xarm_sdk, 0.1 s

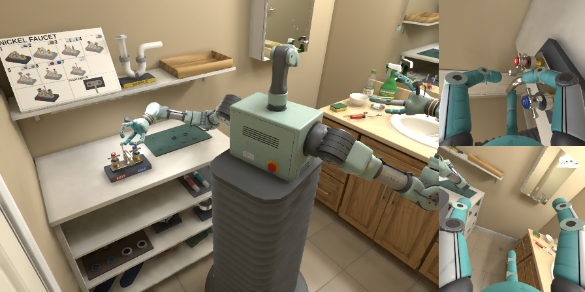R 398 -249 422, 29 95 -9, 95 -30 -4, 142, tips 0 -82 147, 71 41 147, -71 41 147. L -216 649 145, -94 -19 -27, 7 70 -71, 39, tips 0 27 133, 24 -13 133, -24 -13 132. Base. Camera -793 -466 861, 63 56 -54, 66 -75 -1
right.set_servo_cartesian([397.7, -249.0, 422.5, -157.7, -84.5, 50.6])
right.set_gripper_position(850)
right.move_thumb(0.0, -81.8, 146.7)
right.move_index(70.7, 40.8, 146.7)
right.move_middle(-70.7, 40.8, 146.7)
left.set_servo_cartesian([-216.1, 649.1, 144.6, -111.0, -40.6, 115.3])
left.set_gripper_position(232)
left.move_thumb(0.0, 27.4, 132.7)
left.move_index(24.0, -13.3, 132.8)
left.move_middle(-23.8, -13.3, 132.3)
base.move(0.0, 0.0, 0.0)

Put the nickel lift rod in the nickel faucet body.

right.set_servo_cartesian([398.2, -249.2, 422.3, -157.8, -84.5, 50.7])
left.set_servo_cartesian([-199.0, 640.7, 153.8, -123.0, -40.2, 121.6])
left.set_gripper_position(239)
left.move_thumb(0.0, 27.8, 132.7)
left.move_index(24.7, -13.6, 132.8)
left.move_middle(-24.5, -13.8, 132.3)
